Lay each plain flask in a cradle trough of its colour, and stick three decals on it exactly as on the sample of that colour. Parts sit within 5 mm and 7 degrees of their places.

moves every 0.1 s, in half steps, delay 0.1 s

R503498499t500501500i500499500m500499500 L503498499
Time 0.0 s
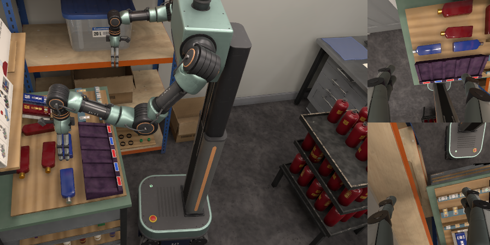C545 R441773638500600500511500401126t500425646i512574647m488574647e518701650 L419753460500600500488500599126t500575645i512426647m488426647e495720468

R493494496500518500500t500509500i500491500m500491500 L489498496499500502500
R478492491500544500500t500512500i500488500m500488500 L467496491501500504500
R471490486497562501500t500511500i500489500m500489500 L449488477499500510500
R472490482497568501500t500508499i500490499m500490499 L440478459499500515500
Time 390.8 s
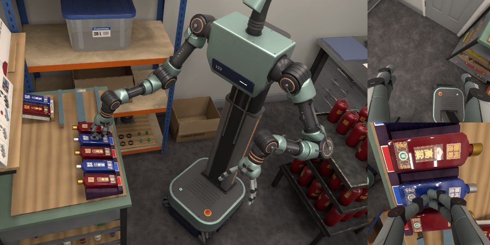C545 R436808519476597493406475477000t500493645i512505647m488507646e510752577 L589767429470590468427500568126t500575645i512426647m488426647e676742473

R500506500505500485500m500495498
hold
hold
Rt500497499i500499500m500499500
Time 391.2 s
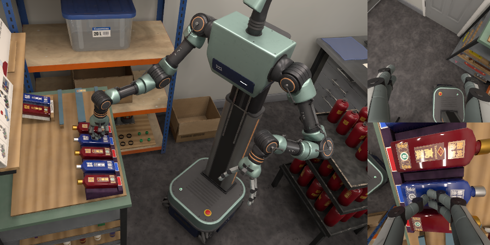C545 R436808519488599497404488477000t500492646i512504646m488506646e504747572 L589767429470590468427500568126t500575645i512426647m488426647e676742473

Ri500499500m500499500
Rt500497499i500500501m500501500
Rt500497499i500501500m500501500
Rt500497499
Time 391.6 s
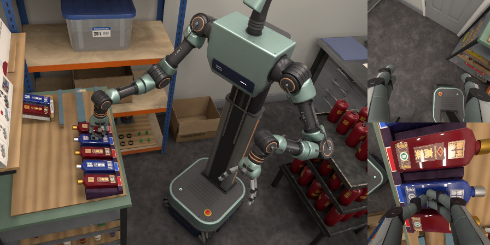C545 R436808519488599497404487477000t500489645i512504646m488505646e504747572 L589767429470590468427500568126t500575645i512426647m488426647e676743473

Rt500497499i500502501
Rt500496499
Rt500496499
hold
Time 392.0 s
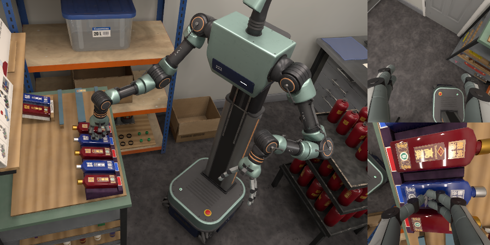C545 R436808519488599497404488477003t500484644i512503645m488505645e504747571 L589767429470590468427500568126t500575645i512426647m488426647e676742473

hold
Rt500491503
Rt500490502
R501506503t500487502
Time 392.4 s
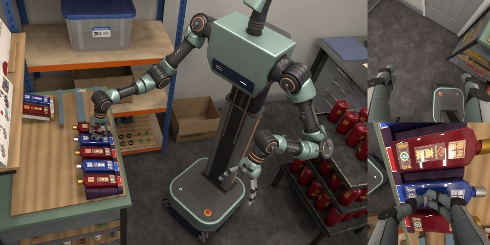C545 R436808519488599497404488477008t500480644i512504646m488506645e504747571 L589767429470590468427500568126t500575645i512426647m488426647e676742473

Rt500489500i500501501
Rt500492500
hold
hold
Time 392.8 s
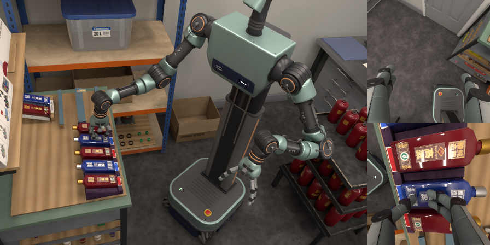C545 R436808519488599497404488477021t500466646i512503645m488506645e504747571 L589767429470590468427500568126t500575645i512426647m488426647e676743473

hold
R503496503498496506500i500502501
R501488503498492512500
R492484499497492516500
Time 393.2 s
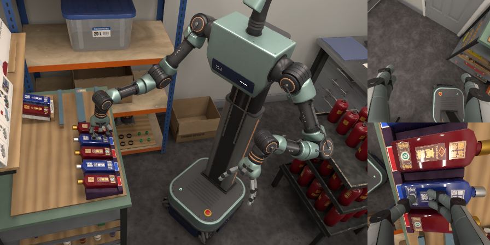C545 R436808519486599496404485475024t500465646i512504646m488506646e505748572 L589767429470590468427500568126t500575645i512426647m488426647e676743473

R482486496497496516500t500499499
R478494495497500514500
R483502494497500509500t500499500
R491508497t500499500
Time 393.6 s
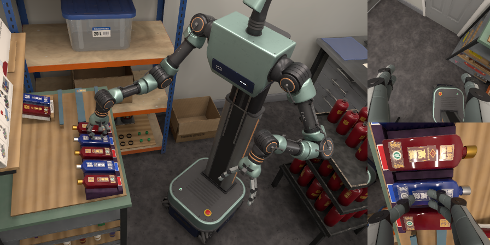C545 R432806518476597493407475473025t500464645i512505646m488506646e507749574 L589767429470590468427500568126t500575645i512426647m488426647e676742473

R494512500
hold
hold
R501500503t500501501
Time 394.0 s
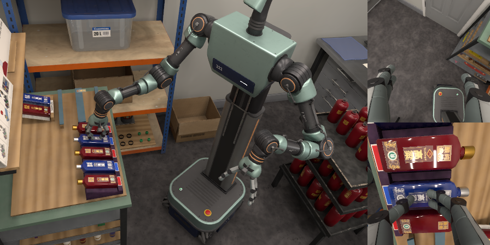C545 R431807517475597492407474473025t500463645i512504646m488506646e506749573 L589767429470590468427500568126t500575645i512426647m488426647e676742473

R503492503
R507480504
R509472505
R509472505t500499499
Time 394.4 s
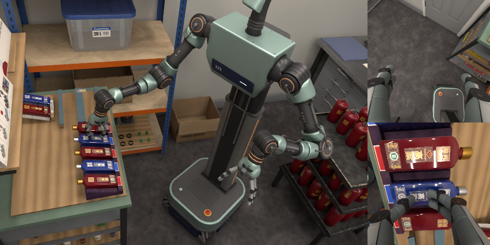C545 R432805518475597493407474473025t500464646i512505646m488506646e507749574 L588767429471590468427500568126t500575645i512426647m488426647e676743473

R507476504
hold
R502496501
hold
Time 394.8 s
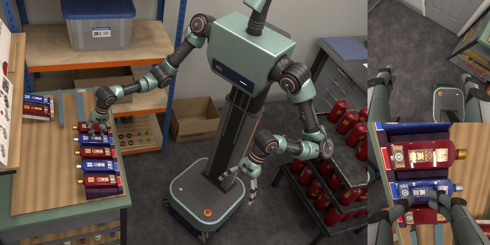C545 R433801518475597493407474473026t500463645i512505646m488506646e507749575 L589767429470590468427500568126t500575645i512426647m488426647e676742473

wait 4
R502498501
hold
hold
hold
R498484525499500502500t500513500i500518500m500517501
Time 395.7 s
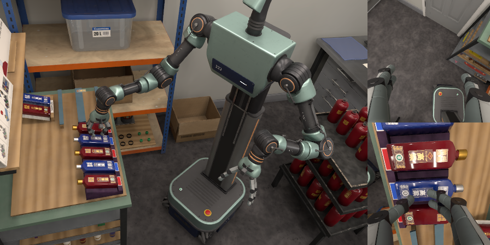C545 R433801518475597493407474473026t500463645i512505646m488506646e507749575 L589767429470590468427500568126t500575645i512426647m488426647e676742473

R494472551499500504500
R485470584499500504500
R478480604498500506500
R472490617498500506500
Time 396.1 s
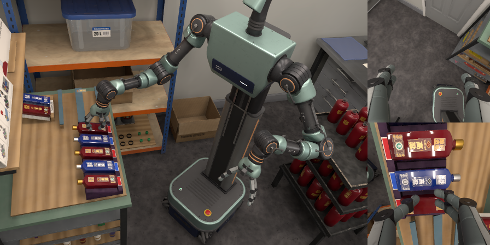C545 R431797527473596492408472473029t500474645i512520646m488521647e505750585 L589767429470590468427500568126t500575645i512426647m488426647e676742473

R469496620497500508500
R467500620497500508500
R467506620497500508500
R465508617497500509500
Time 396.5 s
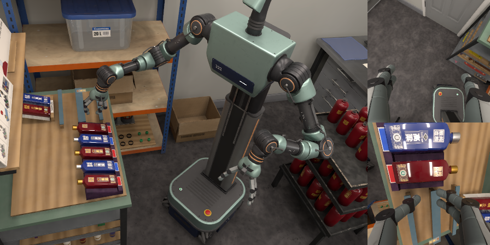C545 R424796552468594491409467474031t500475645i512523646m488523647e501742612 L589767429470590468427500568126t500575645i512426647m488426647e676742473

R465510619497500509500
R466512615497500509500
R463516616497500508500
R464520615497500508500
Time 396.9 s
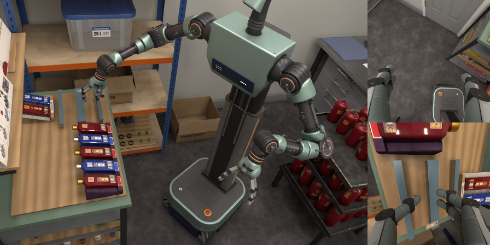C545 R416799577462592489412460474031t500475645i512523646m488523647e499726632 L589767429470590468427500568126t500575645i512426647m488426647e676742473

R463522612499500508500
R462528608499500508500
R462534601497500508500
R468538578
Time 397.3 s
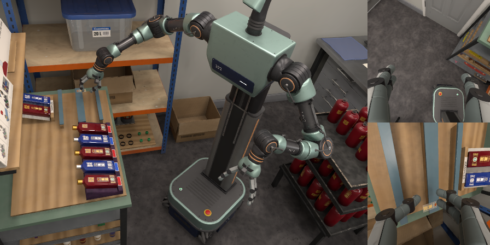C545 R407804601457590487414455475031t500475645i512523646m488523647e498718638 L589767429470590468427500568126t500575645i512426647m488426647e676743473

R476536553501500504500
R488522523
R497506508
hold
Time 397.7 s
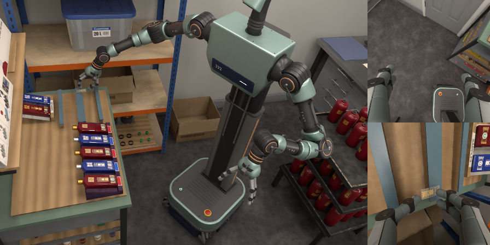C545 R401811613455588486415453475031t500475645i512523646m488523647e498724633 L588767429471590468427500568126t500575645i512426647m488426647e676743473

hold
hold
hold
R503498499
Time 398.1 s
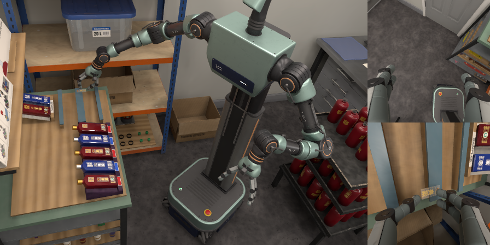C545 R401811613455588487416453475031t500475645i512523646m488523647e498724633 L589767429470590468427500568126t500575645i512426647m488426647e676743473

hold
hold
hold
R503510499
R498522499
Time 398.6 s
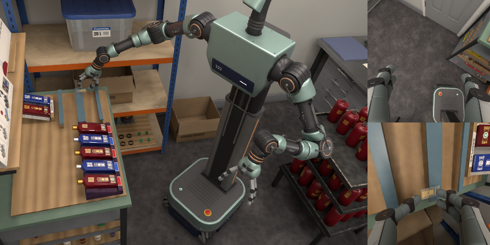C545 R401811613455588487416453475031t500475645i512523646m488523647e498724633 L589767429470590468427500568126t500575645i512426647m488426647e676743473

R494524498
R492518497500498500500
R492512497
R491506497500500500500
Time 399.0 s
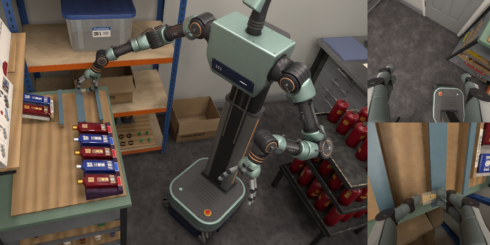C545 R399817612455588486416453474031t500475645i512523646m488523647e497729627 L589767429471590468427500568126t500575645i512426647m488426647e676743473

hold
hold
R502496501
hold
Rt500503500i500496500m500496500
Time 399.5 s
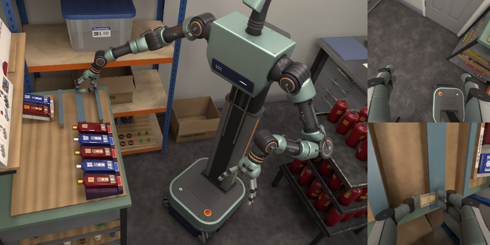C545 R398817612455588486415453475031t500475645i512523646m488523647e496730624 L589767429470590468427500568126t500575645i512426647m488426647e676743473

R502496501t500504500m500495500
R504494501t500504500i500496500m500495500
R506494502t500504500i500496500m500495500
R506492502t500504500i500496500m500494499
R506492502t500504500i500496500
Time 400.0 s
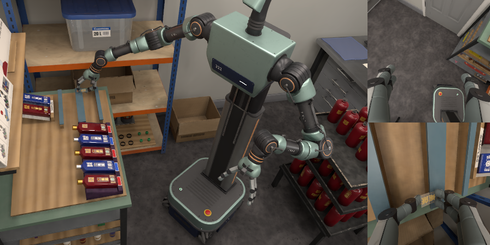C545 R398817612455588487415453475022t500480645i512518646m488518647e496729625 L589767429471590468427500568126t500575645i512426647m488426647e676743473

R506492502t500504500i500496500m500495500
R506492500t500504500i500496500m500496500
R504492499t500504500i500496500m500496500
R506494502t500504500i500495500m500495500
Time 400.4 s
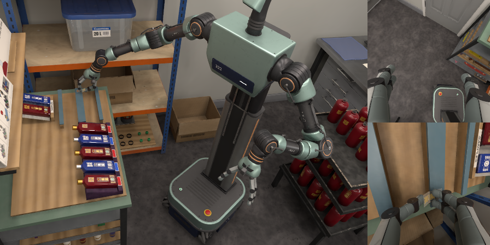C545 R399816612455588486415453475011t500485645i512514646m488513646e497728627 L589767429470590468427500568126t500575645i512426647m488426647e676743473

R504494501t500504500i500495500
R504494501t500504500i500495500m500496500
R504494501t500504500i500495500m500495500
Rt500504500i500495500
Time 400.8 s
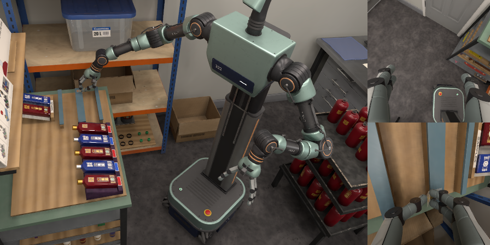C545 R400815612455588486415453475002t500489645i512509647m488508646e497728628 L589767429470590468427500568126t500575645i512426647m488426647e676743473

R502494501t500504500m500499500
R500490500t500502499i500498499m500498499
R501482498t500505497i500496497m500495497
R499470497t500508495i500494496m500492496
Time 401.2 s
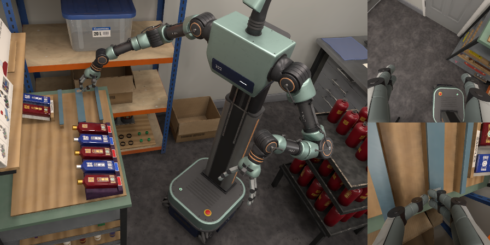C545 R400814612455588486415453475000t500491646i512506647m488507647e497727629 L589767429470590468427500568126t500575645i512426647m488426647e676743473

R496460499t500508496i500494497m500493497
R496450501
R500450500
R502466501
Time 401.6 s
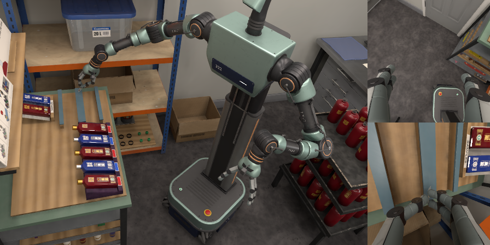C545 R399807612455588487415453475000t500492645i512506646m488505646e496722633 L589767429470590468427500568126t500575645i512426647m488426647e676743473

hold
hold
hold
R497484478499500502500
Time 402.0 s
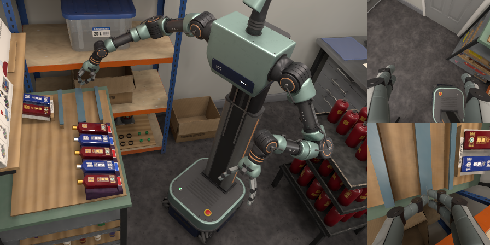C545 R399803612455588486415453475000t500492645i512506646m488505646e496718635 L589767429470590468427500568126t500575645i512426647m488426647e676743473

R492470453498500506500
R497462425497500509500
R508462406496500511500
R521468393495500515500
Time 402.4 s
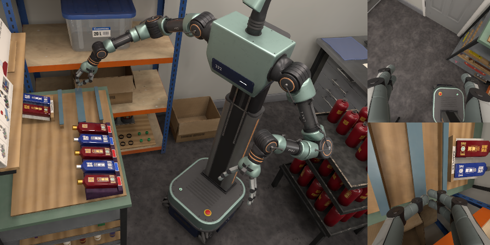C545 R397798603452587485417450475000t500492645i512506646m488505646e495718635 L589767429471590468427500568126t500575645i512426647m488426647e676743473

R533474387494500517500
R542480387494500519500
R545484389494500519500
R549490392494500519500
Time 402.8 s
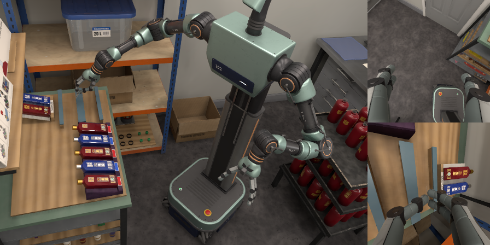C545 R403793579442580482424440477000t500492645i512506646m488505646e498722635 L589767429471590468427500568126t500575645i512426647m488426647e676743473

R551492391493500521500
R554498394495498522500
R560502396496498520500
R566510402494500517500
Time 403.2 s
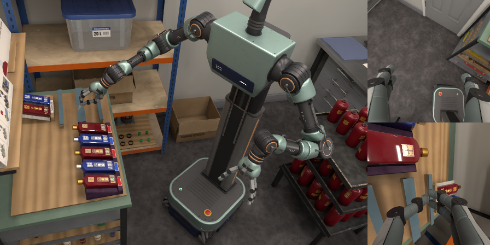C545 R414791556432570479433428480000t500492645i512506646m488505646e507739626 L589767429471590468427500568126t500575645i512426647m488426647e676743473

R568516417495500515500
R562528447498500512500
R552532475499500508500
R529522495
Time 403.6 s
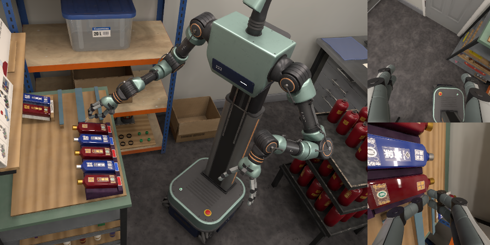C545 R427795539424561477441421482000t500492645i512506646m488505646e524754612 L589767429470590468427500568126t500575645i512426647m488426647e676743473

R510508501
hold
hold
hold
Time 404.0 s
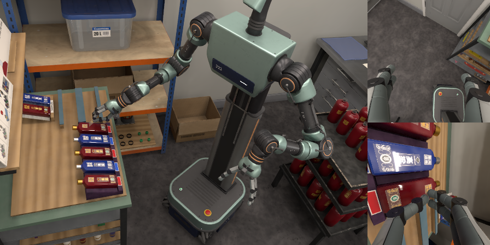C545 R431798538423560477443420482000t500492645i512506646m488505646e528756611 L589767429470590468427500568126t500575645i512426647m488426647e676743473

hold
hold
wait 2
R497512503501500498500
R495524503502500494500
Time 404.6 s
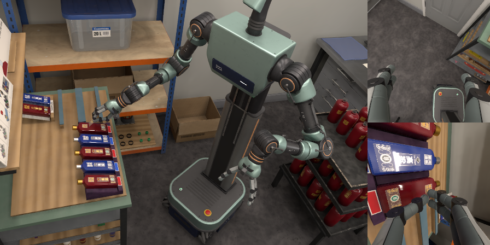C545 R431798538424560477442420482000t500492645i512506646m488505646e528756611 L589767429470590468427500568126t500575645i512426647m488426647e676743473

R497522501504500482500
R500514500507500473500
R501510503509500467500
R503508503509500465500
